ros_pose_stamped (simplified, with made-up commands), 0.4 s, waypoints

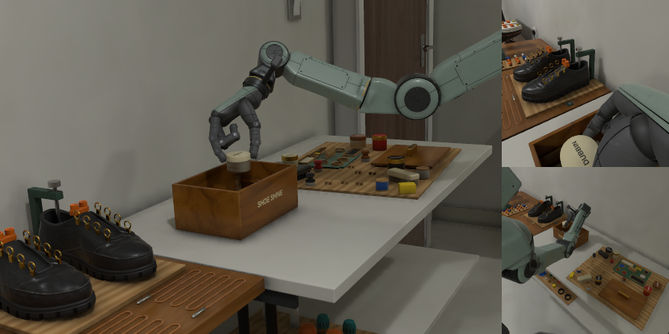R 751 373 164, -34 44 -83, 82 56 -4, 30, tips 19 22 149, 19 88 150, 8 54 75, -14 52 68. Base. Camera 85 1625 481, 44 -87 -24, -90 -44 -5
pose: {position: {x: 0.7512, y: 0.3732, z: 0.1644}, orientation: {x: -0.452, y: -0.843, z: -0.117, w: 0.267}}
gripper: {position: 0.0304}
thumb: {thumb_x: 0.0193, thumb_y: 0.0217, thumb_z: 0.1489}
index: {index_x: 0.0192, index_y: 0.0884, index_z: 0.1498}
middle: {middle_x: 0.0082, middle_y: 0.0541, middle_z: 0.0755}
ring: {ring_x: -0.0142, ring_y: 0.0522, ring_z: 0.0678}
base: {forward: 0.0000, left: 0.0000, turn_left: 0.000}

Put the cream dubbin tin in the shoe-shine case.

pose: {position: {x: 0.7496, y: 0.4156, z: 0.1552}, orientation: {x: -0.423, y: -0.858, z: -0.109, w: 0.269}}
gripper: {position: 0.0152}
thumb: {thumb_x: 0.0205, thumb_y: 0.0406, thumb_z: 0.1456}
index: {index_x: 0.0223, index_y: 0.0699, index_z: 0.1460}
middle: {middle_x: 0.0083, middle_y: 0.0533, middle_z: 0.0761}
ring: {ring_x: -0.0142, ring_y: 0.0523, ring_z: 0.0678}
